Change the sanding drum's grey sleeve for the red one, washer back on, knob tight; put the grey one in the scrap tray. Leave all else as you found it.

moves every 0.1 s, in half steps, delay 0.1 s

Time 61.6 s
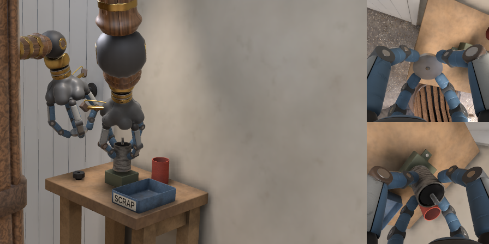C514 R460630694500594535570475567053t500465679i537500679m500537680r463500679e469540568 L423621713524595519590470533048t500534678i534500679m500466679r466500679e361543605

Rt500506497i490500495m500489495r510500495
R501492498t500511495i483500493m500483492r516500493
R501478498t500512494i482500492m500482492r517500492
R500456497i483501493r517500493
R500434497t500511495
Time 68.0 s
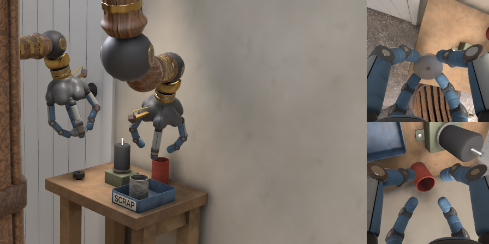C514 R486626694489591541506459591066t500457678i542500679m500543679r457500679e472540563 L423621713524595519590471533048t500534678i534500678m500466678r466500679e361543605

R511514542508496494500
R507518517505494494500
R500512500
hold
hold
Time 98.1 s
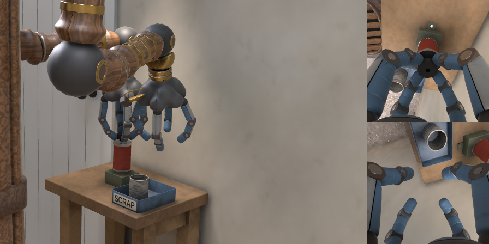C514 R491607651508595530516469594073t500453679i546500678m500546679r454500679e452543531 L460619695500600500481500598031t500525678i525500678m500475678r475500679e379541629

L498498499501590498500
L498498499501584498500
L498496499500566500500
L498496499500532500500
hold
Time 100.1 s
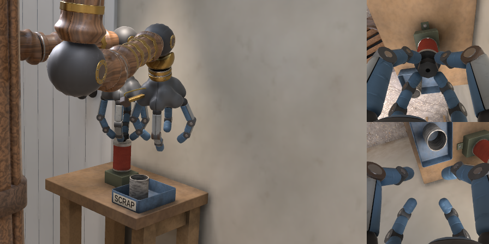C514 R491607651508595530516469594073t500453679i546500678m500546679r454500679e452543532 L459619695500600500503500600041t500530678i530500678m500470678r469500678e378542629

L500498497500408500500t500501501
L498498499500408500500
L498500499500406500500t500501500
L498500499500406500500
L500498497500408500500
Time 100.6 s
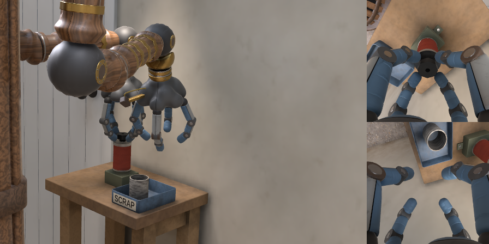C514 R491606651508595530516469594073t500453679i546500678m500546679r454500679e452543532 L459619695500600500425500566043t500532679i531500679m500469678r468500679e379542629

L500498497500408500500
L498498499500408500500
L498498499500408500500
L498498499500406500500
L498498499500406500500
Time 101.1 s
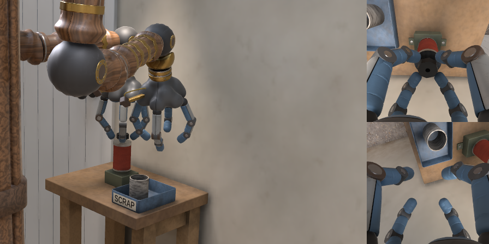C514 R491607651508595530516469594073t500453679i546500678m500546679r454500679e452543532 L459619695499600500402499482044t500532679i531500679m500469678r468500679e380542628

L498498499500408500500
L498500499498408499500
L500500497498408499500
L500498497500408500500
L498498499500406500500
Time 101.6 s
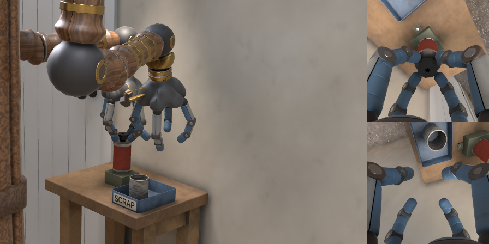C514 R491607651508595530516469594073t500453679i546500678m500546679r454500679e452543532 L459619695500600499453499412044t500532679i531500679m500469678r468500679e380541628

L498498499500406500500
L500498497500408500500
L498498499500408500500
L498500499500408500500
L500500497500408500500
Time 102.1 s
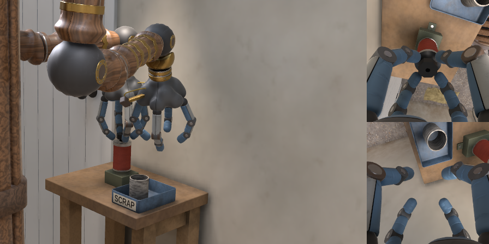C514 R491607651508595530516469594073t500453679i546500678m500546679r454500679e452543532 L460619695500600499540499409044t500532679i531500679m500469678r468500679e380541628

L497498497500406500500
L498498499503406500500
L500498497502408501500
L498498499500408500500
L498498499501408498500
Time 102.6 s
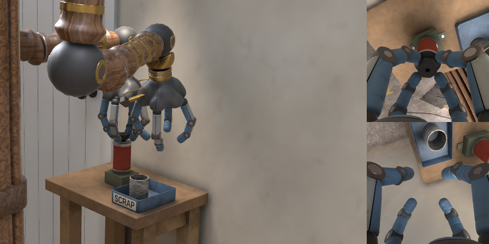C514 R491606651508595530516469594073t500453679i546500678m500546679r454500679e452543532 L460619695500600500597500475044t500532679i531500679m500469678r468500679e380542627

L500498497500420500500
L498498499500438500500
L498498499500464500500
L500500497500488500500
hold
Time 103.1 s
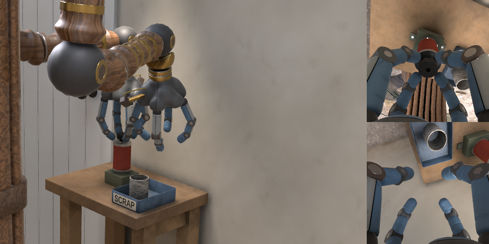C514 R491607651508595530516469594073t500453679i546500678m500546679r454500679e452543532 L459619695500600500592500540044t500532679i531500679m500469678r468500679e380542627

L498498499
Lt500499500i499500500m500501500r501500500
L498498499500502500500t500496500i495500500m500504500r504500500
L498498499500506500500t500496500
L498498499500512500500t500496500i495500500m500504500r504500500
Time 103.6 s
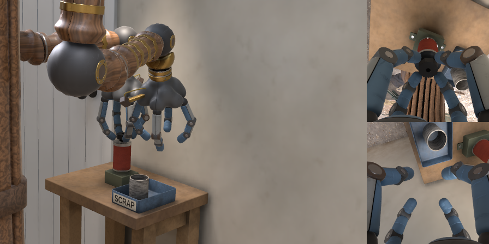C514 R491606651508595530516469594073t500453679i546500678m500546679r454500679e452543532 L459619695500600500592500539039t500530679i529500679m500471679r470500679e381542627

L500498497500516500500t500496500i495500500m500504500r504500500
L500498497501534498500t500496500i495500500m500504500r505500500
L498498499501556498500t500499499i497500498m500503499r503500499
L498500499500574500500t500493496i488501493m500512494r511500494
L498500499500586500500t500487492i480501488m500520489r519499489
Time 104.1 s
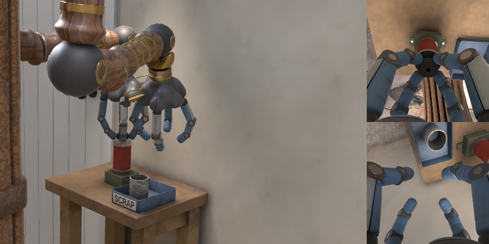C514 R491606651508595530516469594073t500453679i546500678m500546679r454500679e452543532 L459619695501600500600499504034t500527679i526500679m500474679r473501679e380542626

L498498499500592500500t500484492i476501487m500522488r522499488
L500498497500594500500
L500496497500594500500
L497496497500592500500t500486493i478501488
L497498497500592500500
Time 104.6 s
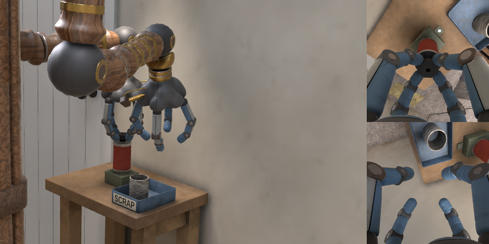C514 R491607651508595530516469594073t500453679i546500678m500546679r454500679e452543532 L460619695500600499566499425031t500526678i525500678m500475678r474500678e380542627

L498498499500594500500
L498496499500594500500
L497496497500592500500
L497498497500592500500
L498498499500594500500
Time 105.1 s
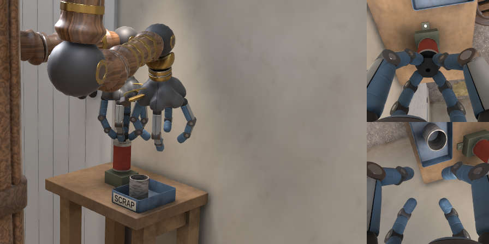C514 R491607651508595530516469594073t500453679i546500678m500546679r454500679e452543531 L460619695500600499483499402031t500525678i525500678m500475678r474500678e380542628

L498496499500594500500
L497496497500592500500
L498498499500592500500e496498510
L498498499500594500500
L498496499500594500500
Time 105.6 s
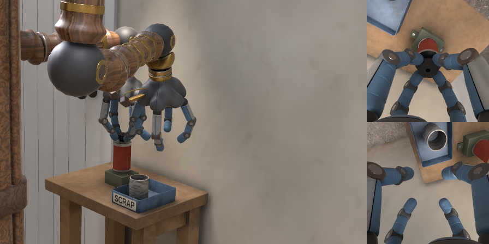C514 R491606651508595530516469594073t500453679i546500678m500546679r454500679e452543531 L460619695499600499412499453031t500525678i525500678m500475678r474500678e380541629

L498496499501594498500
L498498499501592498500
L498498499502592501500
L498496499502594501500
L498498499500594500500
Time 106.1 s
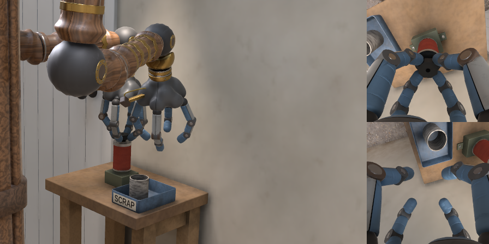C514 R491606651508595530516469594073t500453679i546500678m500546679r454500679e452543531 L460619695499600500408499540031t500525678i525500678m500475678r474500678e379541629

L498498499500592500500
L498496499500592500500
L498498499500594500500
L498498499500594500500
L498496499501592498500
